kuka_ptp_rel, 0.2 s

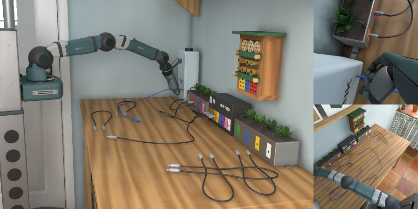R joints -6 72 40 44 135, 859 102 68, 66 51 -56, -20 -60 -78, 0, tips 16 37 105, 18 58 109, 6 46 62. Torso joints 649. Base. Camera -168 -1844 479, 40 89 -22, 91 -41 2

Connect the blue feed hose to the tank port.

PTP_REL {A1 -0.02, A2 2.09, A3 -4.25, A4 2.38, A5 0.11}
GRIP(0.3)
